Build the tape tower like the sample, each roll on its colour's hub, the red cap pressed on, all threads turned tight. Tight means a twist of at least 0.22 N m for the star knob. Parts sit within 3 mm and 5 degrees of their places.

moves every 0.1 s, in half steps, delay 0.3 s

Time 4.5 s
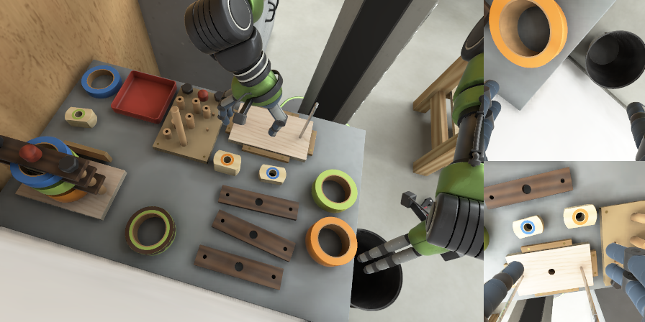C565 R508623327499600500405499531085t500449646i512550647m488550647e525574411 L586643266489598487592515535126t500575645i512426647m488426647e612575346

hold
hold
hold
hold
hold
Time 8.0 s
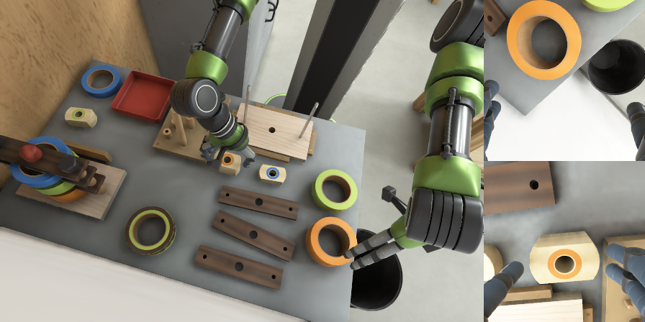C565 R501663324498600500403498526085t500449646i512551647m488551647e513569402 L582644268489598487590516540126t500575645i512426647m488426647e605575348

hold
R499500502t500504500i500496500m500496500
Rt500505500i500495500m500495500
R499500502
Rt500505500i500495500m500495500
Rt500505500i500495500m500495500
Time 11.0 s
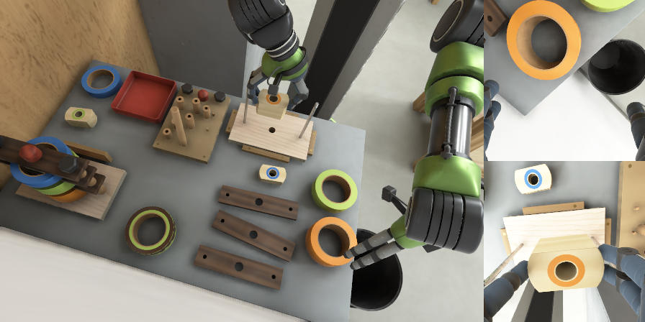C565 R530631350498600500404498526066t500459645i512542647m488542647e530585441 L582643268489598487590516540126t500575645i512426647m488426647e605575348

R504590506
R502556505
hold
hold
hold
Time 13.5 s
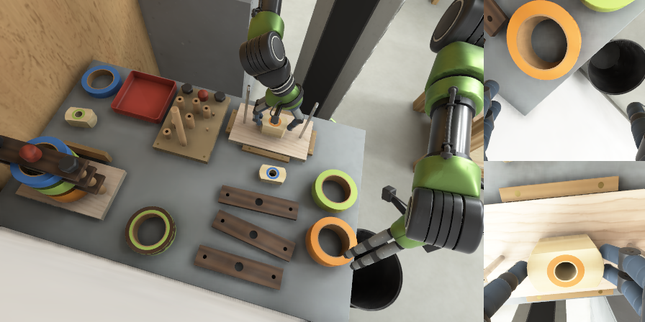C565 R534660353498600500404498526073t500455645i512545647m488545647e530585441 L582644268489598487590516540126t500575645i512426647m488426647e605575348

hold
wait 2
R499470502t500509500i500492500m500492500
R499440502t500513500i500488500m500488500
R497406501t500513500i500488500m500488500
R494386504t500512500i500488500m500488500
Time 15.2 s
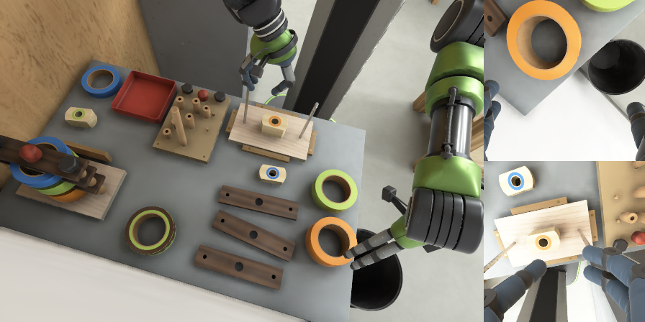C565 R516622353498600501409498541033t500475644i512525646m488525646e527585440 L582644268489598487590516540126t500575645i512426647m488426647e605575348

R386572503501542503500t500497502i500502501m500501501
R388572502501540503500
R397572502501536503500t500497501m500502501
R408568503499530502500t500498500i500501500
R430568502499522502500
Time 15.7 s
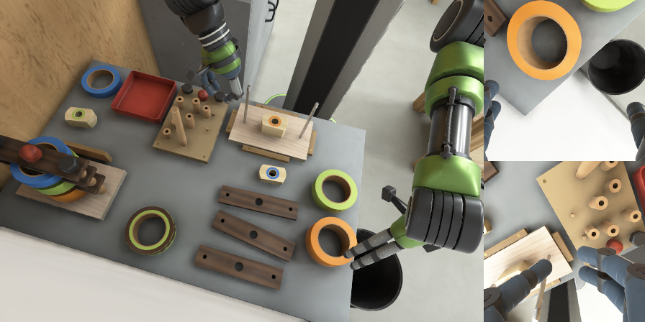C565 R491634353498600503426497567026t500478645i512522646m488522646e522584438 L582643268489598487590516540126t500575645i512426647m488426647e605575348

R453560502498514504500
R477542502501508503500
R490520502
R496506503499502502500
R501500503
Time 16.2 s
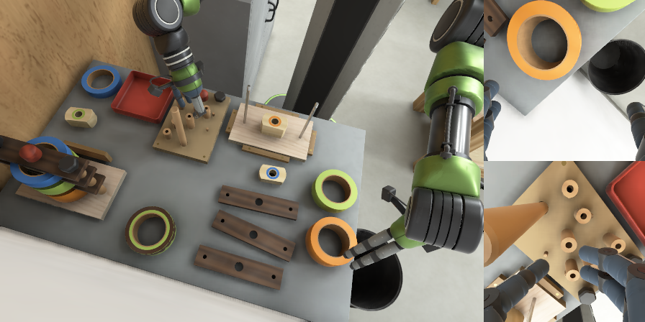C565 R475648353498600503439496579030t500475646i512523647m488523647e518583434 L582644268489598487590516540126t500575645i512426647m488426647e605575348

hold
hold
R502510501
R502522501
R502534501
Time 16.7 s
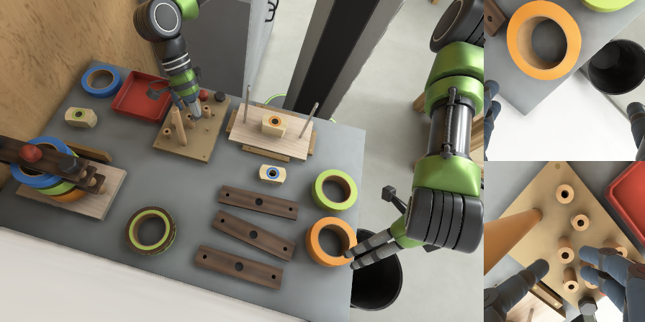C565 R474650353497600503440496580031t500475646i512523647m488523647e518583434 L582644268489598487590516540126t500575645i512426647m488426647e605575348

R502538501
R502536501
R501530503
R501520503
hold
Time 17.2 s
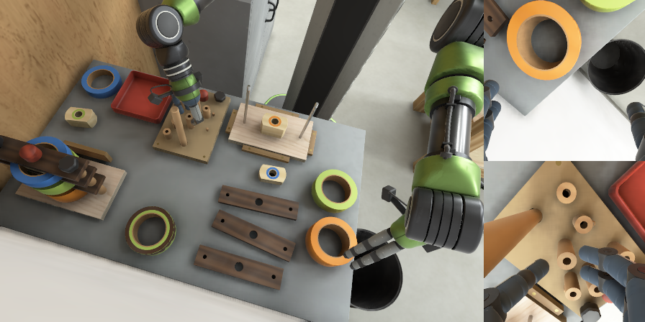C565 R474656353497600503440496580031t500475646i512523647m488523647e517583433 L582644268489598487590516540126t500575645i512426647m488426647e605575348

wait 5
R502498501
hold
hold
R502500501t500505500i500495500m500495500
R502502501
Rt500505500i500495500m500494500
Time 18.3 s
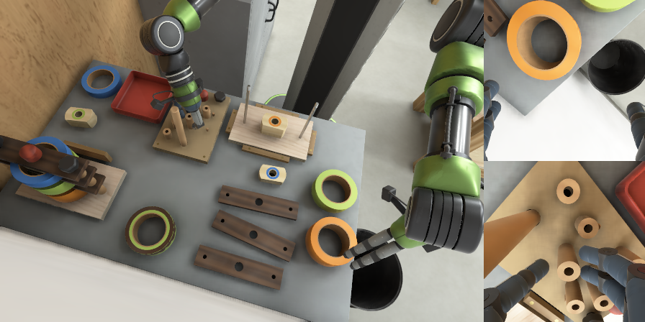C565 R474659353497600503440496580031t500475646i512523647m488523647e517583433 L582644268489598487590516540126t500575645i512426647m488426647e605575348

Rt500505500i500495500m500494500
Rt500505500i500495500m500494500
Rt500505500i500495500m500494500
Rt500505500i500495500m500494500
Rt500504499i500497499m500496499
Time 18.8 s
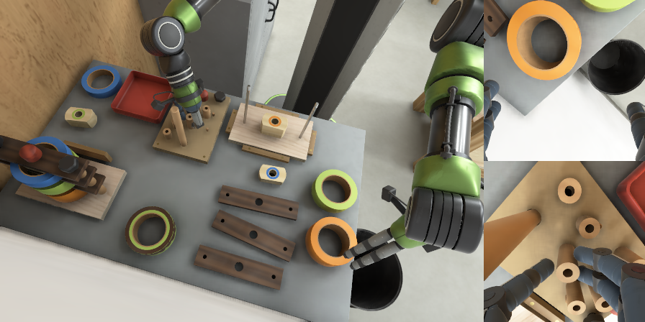C565 R475659353497600503440496580016t500482646i512517647m488516647e517583433 L582644268489598487590516540126t500575645i512426647m488426647e605575348

Rt500512495i500491497m500491496
Rt500519490i500486493m500485492
Rt500520489i500485493m500484492
R499494502t500520490i500484493m500482492
R501470503t500518491
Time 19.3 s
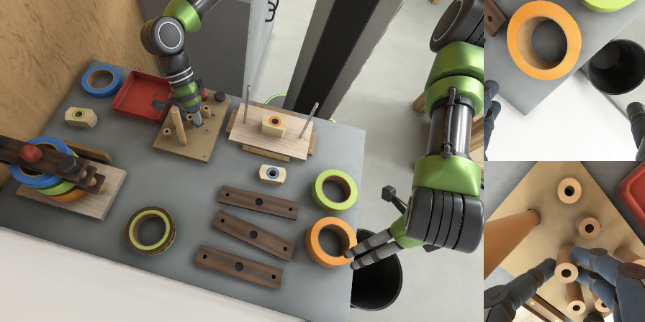C565 R475660353497600503440496580010t500486645i512514646m488513647e517583433 L582644268489598487590516540126t500575645i512426647m488426647e605575348

R504442502500498500500t500518492
R520416505
R539402507500494500500
R563400512500492500500
R580404513500490500500
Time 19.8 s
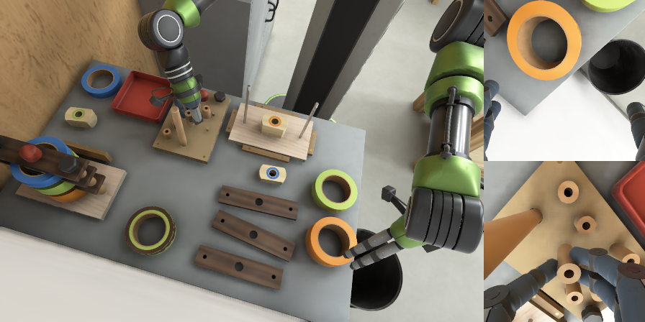C565 R475652353497600503440496580009t500487644i512514646m488514646e518583434 L582644268489598487590516540126t500575645i512426647m488426647e605575348

R591410514501488498500
R595412514501486498500
R595412514501484498500
R593414513500486500500
R589420513500488500500
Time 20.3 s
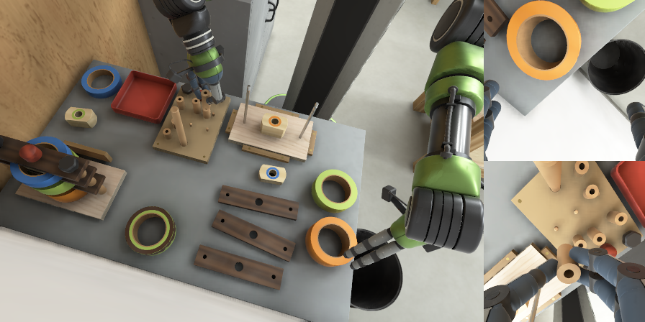C565 R491632355497600503434496575009t500487644i512514646m488514646e525585441 L582644268489598487590516540126t500575645i512426647m488426647e605575348

R582430514501490498500
R571456514501492498500 L501498503
R557480509501494498500
R537496506
hold
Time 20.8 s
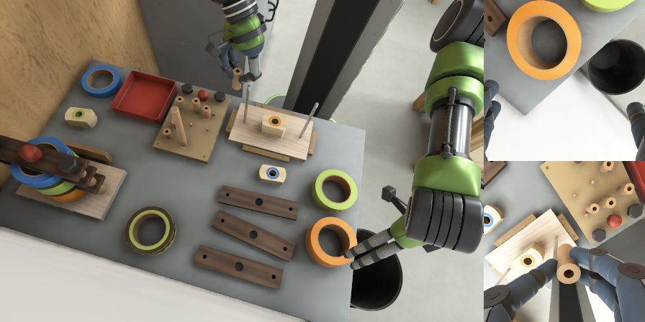C565 R509617358497600503428496569009t500487644i512514646m488514646e529586445 L582644268489598487590516540126t500575645i512426647m488426647e605575348

hold
R501500503
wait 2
R501502503
R501506503t500517493i500483493m500481492
R501510503502500501500
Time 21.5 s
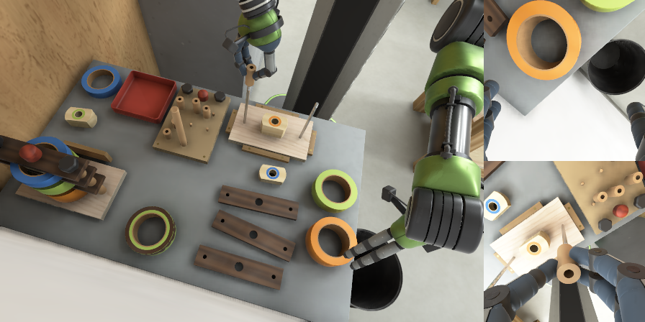C565 R514617358497600503427496568009t500487644i512514646m488514646e530586447 L582644268489598487590516540126t500575645i512426647m488426647e605575348

R500512504
R500512504
R498512504
R499512502
R499512502
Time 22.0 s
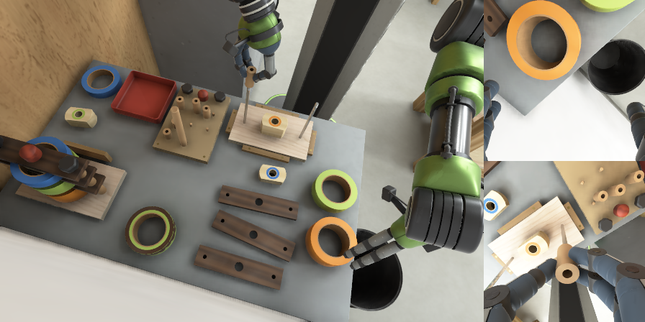C565 R514619358497600504427495568009t500486645i512513646m488513646e530586447 L582644268489598487590516540126t500575645i512426647m488426647e605575348

R501512503
R501512503
R501510503
R501512503
R501512503
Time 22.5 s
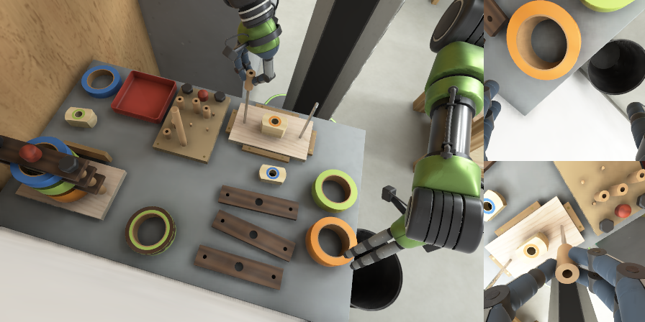C565 R514621358497600504427495568009t500486645i512513646m488513646e530586448 L582644268489598487590516540126t500575645i512426647m488426647e605575348

R501512503
R501510503
hold
hold
hold
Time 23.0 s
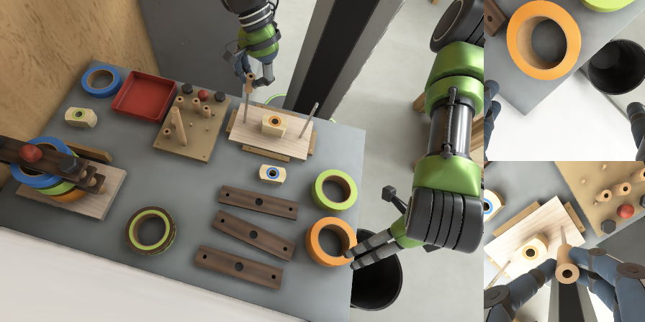C565 R514624358497600504427495568009t500486645i512513646m488513646e530586448 L582644268489598487590516540126t500575645i512426647m488426647e605575348

hold
R499520502501500498500t500515494i500487495m500485494
R499542502504500497500t500513495i500489496m500487495
R497558501512500488500t500511496i500490496m500489495
R498562499523500480500t500510497i500491497m500489496
R497560496528500473500t500509497i500492497m500490496
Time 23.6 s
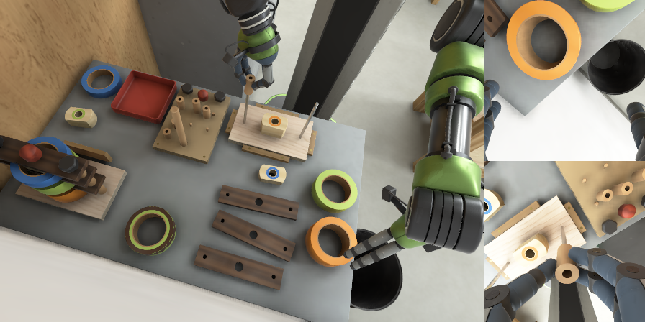C565 R514627358497600505427495568010t500486645i512513646m488513646e530586449 L582644268489598487590516540126t500575645i512426647m488426647e605575348

R497560496532500471500t500508497
R497560496532500469500m500490496
R498560499532500471500t500504498i500495498m500493497
R498564499525500476500t500505498i500494498m500492497
R500570500517500484500t500506498m500491496
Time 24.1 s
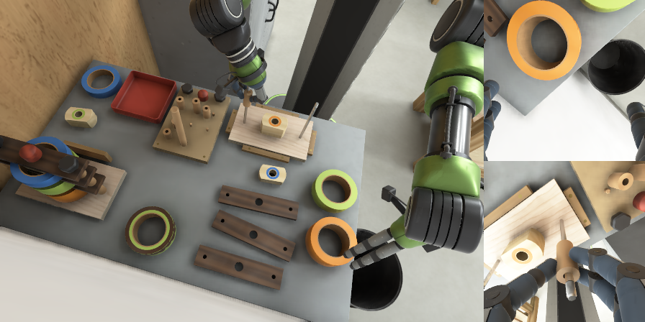C565 R513640358515596523426495567010t500486645i512514646m488513647e525584437 L582644268489598487590516540126t500575645i512426647m488426647e605575348

R502572501509500491500t500507498i500493498
R501568503
R503556504
R501542503
R501528503
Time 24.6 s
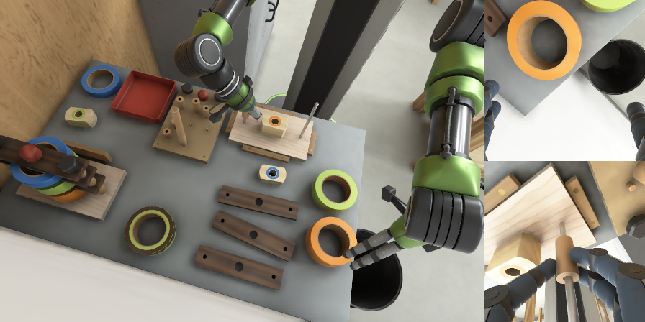C565 R513654358526590535425495566011t500485645i512514646m488514647e520582427 L582644268489598487590516540126t500575645i512426647m488426647e605575348

R501518503t500505498i500496499m500493497
R501510503
hold
Rt500505499
Rt500506498m500492497
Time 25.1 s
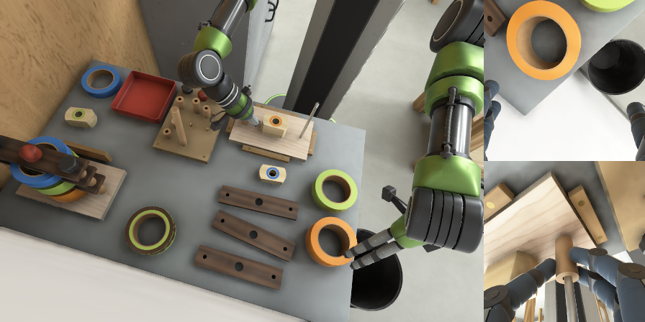C565 R513661358526590535425495566011t500485645i512513646m488514647e519581425 L582644268489598487590516540126t500575645i512426647m488426647e605575348

Rt500507498i500495499
Rt500508497m500491496
Rt500504499i500497499m500495498
R501498503t500499500i500499500m500499500
Rt500498500i500501500m500502500
Rt500497500i500503500m500503500
Rt500496500i500504500m500504500
Rt500494500i500507500m500507499
Rt500496500
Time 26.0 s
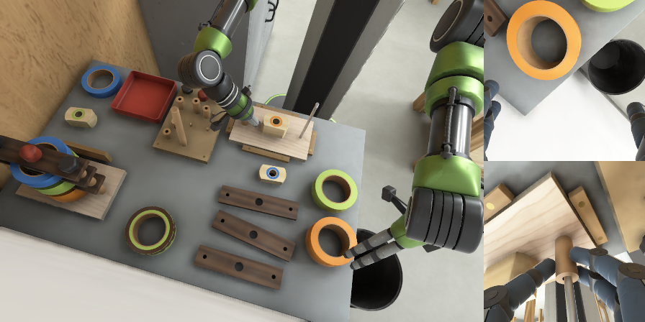C565 R513661358526590535425495566015t500483645i512515646m488516647e519581425 L582644268489598487590516540126t500575645i512426647m488426647e605575348

Rm500504500
R502494501t500497500i500503501m500503500
R502470501
R501440503
R499408502i500501500
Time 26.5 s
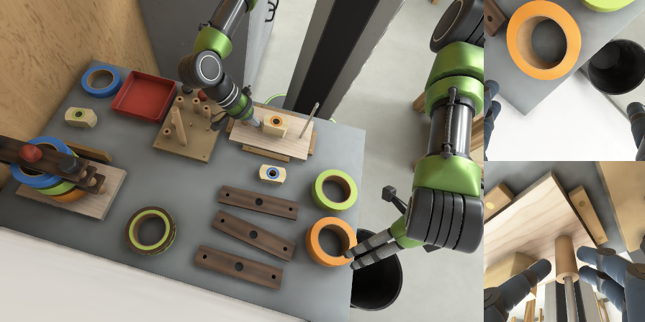C565 R513660358526590535425495566027t500478645i512521646m488522647e519581425 L582644268489598487590516540126t500575645i512426647m488426647e605575348

R499388502
R499374502
R498370504
R486374507500502500500
R466388511499506502500
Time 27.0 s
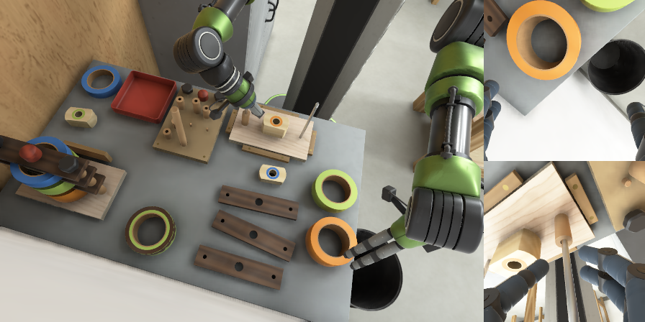C565 R513643358525590534425496567030t500475645i512523647m488523647e521582429 L582644268489598487590516540126t500575645i512426647m488426647e605575348

R443430517495516506500
R425474522490528513500
R422510525486534516500
R427528523484538519500
R435534520486538520500
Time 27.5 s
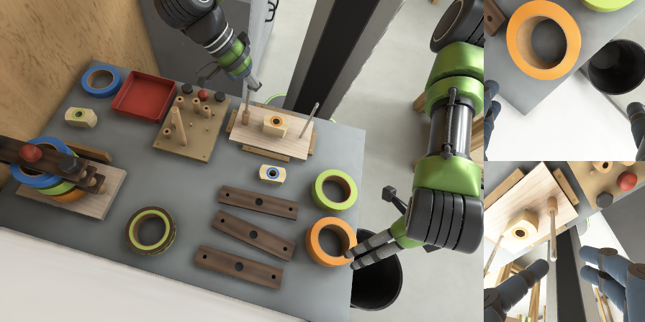C565 R505624360525592530431496572031t500475645i512523647m488523647e520583432 L582644268489598487590516540126t500575645i512426647m488426647e605575348

R442536519487538523500
R445538518487538523500
R446540516489538524500
R448544517489538524500
R450550516492538523500
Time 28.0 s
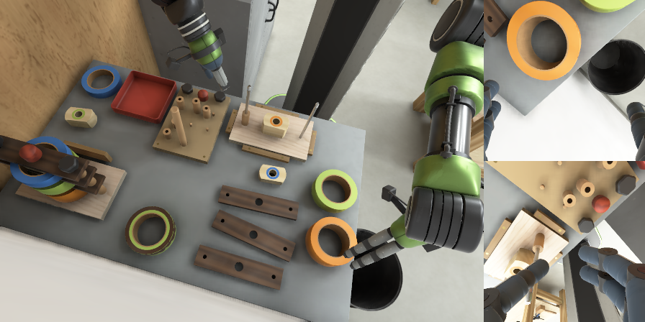C565 R491630363518597514454496589031t500475645i512523647m488523647e523585441 L582644268489598487590516540126t500575645i512426647m488426647e605575348

R454556514493536523500
R458562513494534522500
R469566510496526518500
R481564508497518512500
R488546506
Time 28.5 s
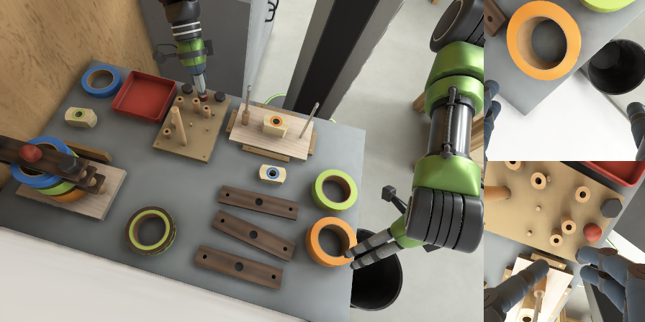C565 R481641366505600506480496598031t500475645i512523647m488523647e528586448 L582643268489598487590516540126t500575645i512426647m488426647e605575348

hold
hold
hold
hold
R502510501
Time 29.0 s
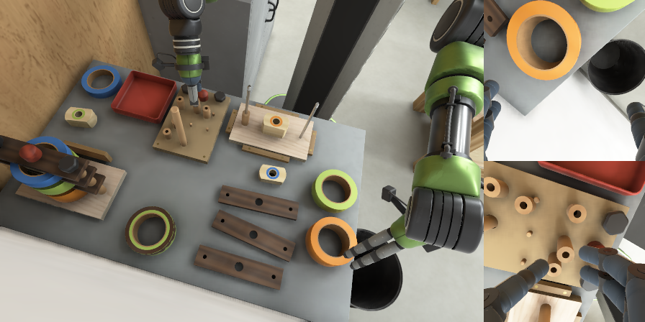C565 R477650367500600504488496599031t500475645i512523647m488523647e529586449 L582644268489598487590516540126t500575645i512426647m488426647e605575348

R502522501501500503500
R502534501
R502538501
R501538503
R501532503
hold
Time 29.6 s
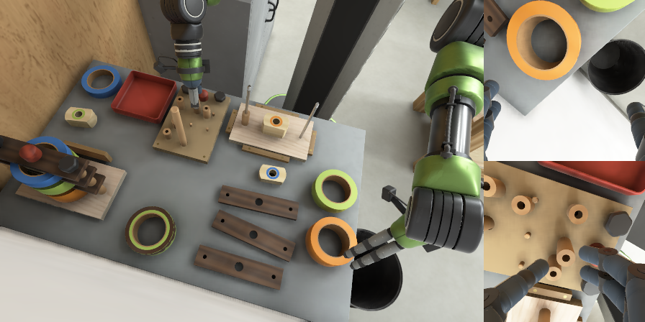C565 R478654367499600505488495599031t500475645i512523647m488523647e529586449 L582644268489598487590516540126t500575645i512426647m488426647e605575348

R499508502
hold
hold
hold
R502500501t500505500i500495500m500495500
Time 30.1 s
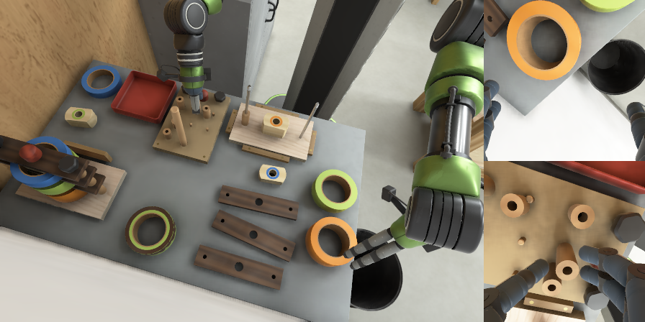C565 R478659367499600505488495599031t500475645i512523647m488523647e529586449 L582644268489598487590516540126t500575645i512426647m488426647e605575348

R502502501
Rt500505500i500495500m500495500
Rt500505500i500495500m500495500
Rt500505500i500495500m500495500
Rt500505500i500495500m500495500
Rt500505500i500495500m500495500
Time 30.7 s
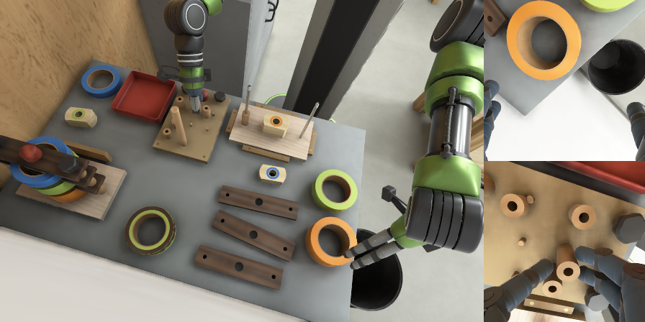C565 R478660366499600505488495599020t500481645i512518647m488518647e529586448 L582644268489598487590516540126t500575645i512426647m488426647e605575348

Rt500501500i500499500m500498500
Rt500507497i500494498m500494498
Rt500515493i500488495m500489495
Rt500521489i500483492m500484492
R501494503t500519490i500484493m500484493
R501466503t500519491i500484493m500484493
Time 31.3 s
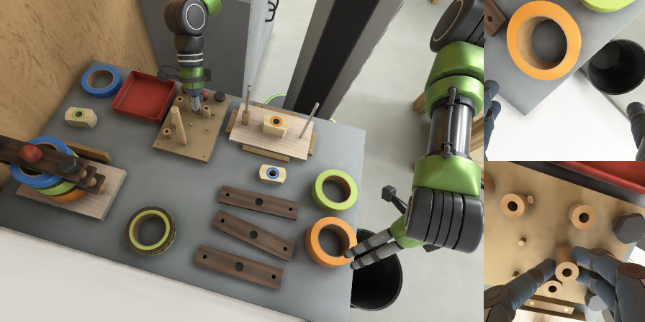C565 R478660366499600505488495599012t500485645i512514647m488514647e529586448 L582644268489598487590516540126t500575645i512426647m488426647e605575348

R502432501
R506396501
R514376498
R529368496501494498500
R544368492501486498500
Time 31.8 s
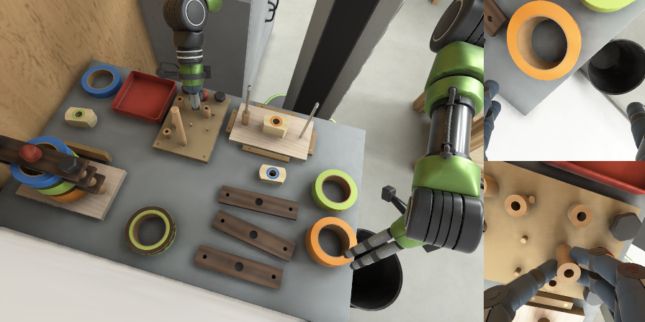C565 R478653366499600504488496599009t500487644i512513646m488513646e529586450 L582644268489598487590516540126t500575645i512426647m488426647e605575348

R564378486501472498500
R578392484500462500500
R591414481500454500500
R596434479500452500500
R596454479501450498500
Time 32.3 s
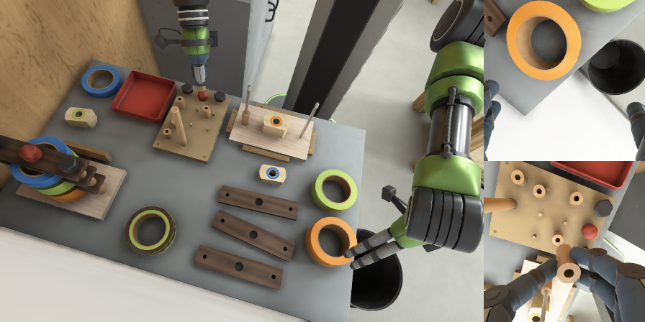C565 R486627364499600504479496598009t500487644i512513646m488513646e530586450 L582644268489598487590516540126t500575645i512426647m488426647e605575348

R596466479501450498500
R593476480499450497500
R594484478499452497500
R593490480499452497500
R596492479501450498500
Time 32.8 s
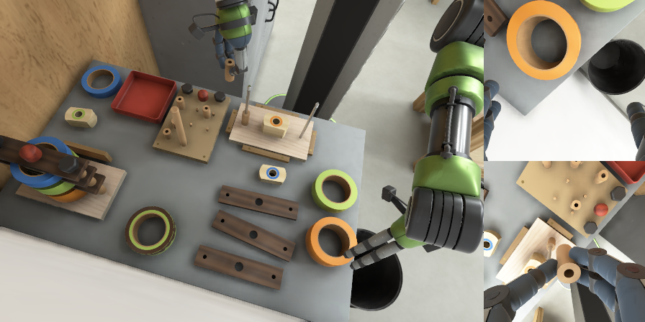C565 R505615360497600504446495584009t500487644i512513646m488513646e530586448 L582644268489598487590516540126t500575645i512426647m488426647e605575348

R596494479500450500500
R599494478501450498500
R603494478499452497500
R608494478499452497500t500517492i500483493
R613496476498454499500
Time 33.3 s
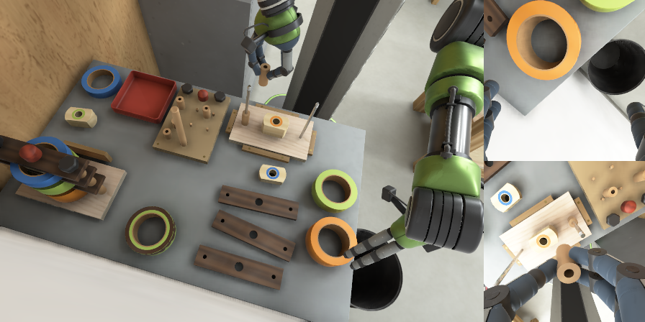C565 R525613355496600502420495560009t500487644i512513646m488513646e530585443 L582644268489598487590516540126t500575645i512426647m488426647e605575348

R610500477500458500500
R593516480500466500500
R570528487501476498500
R541526493
hold
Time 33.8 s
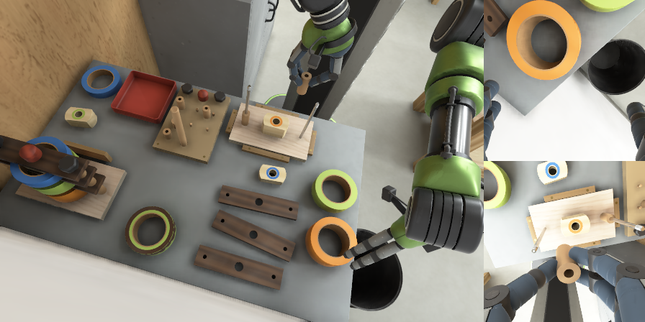C565 R548613349495600501405495531009t500487644i512513646m488513646e532584435 L582644268489598487590516540126t500575645i512426647m488426647e605575348

R504504502
hold
hold
hold
hold
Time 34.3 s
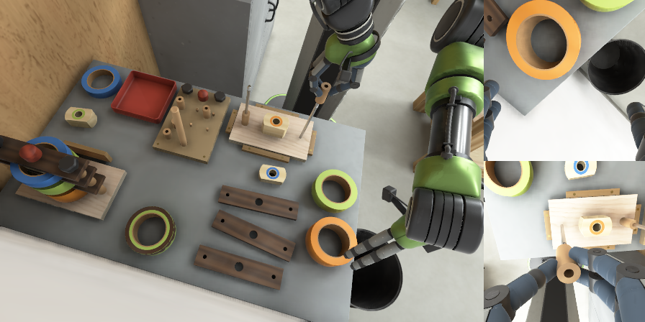C565 R555616348496600501403496523009t500487644i512513646m488513646e533584434 L582644268489598487590516540126t500575645i512426647m488426647e605575348

R501500503
R501504503499500502500
R501508503500500504500
R503510504499500506500
R503510504501500507500
R501512503
